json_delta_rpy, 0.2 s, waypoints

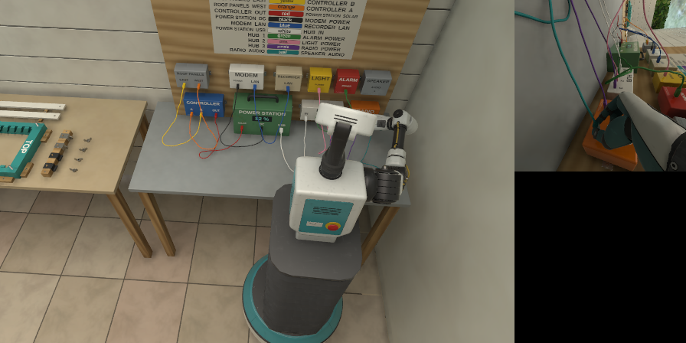R 652 -303 908, 74 5 -67, -7 100 0, 0, tips 15 36 124, 16 57 125, 7 45 63, -10 43 56, -22 42 51. Base. Camera -648 164 2168, 60 5 -80, 9 -100 1

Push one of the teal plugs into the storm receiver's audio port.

{"arm": {"position": {"x": 5.2, "y": 0.0, "z": 1.1}, "rotation": {"roll": 0.1, "pitch": 0.0, "yaw": 0.5}, "thumb": {"thumb_x": 2.0, "thumb_y": 29.0, "thumb_z": -14.0}, "index": {"index_x": 5.0, "index_y": -29.0, "index_z": -15.0}, "middle": {"middle_x": 0.0, "middle_y": 0.0, "middle_z": 0.2}, "ring": {"ring_x": -0.2, "ring_y": -0.7, "ring_z": -0.2}, "little": {"little_x": 0.3, "little_y": 0.0, "little_z": -0.2}}, "base": {"forward": 0.1, "left": 0.0, "turn_left": 0.0}}
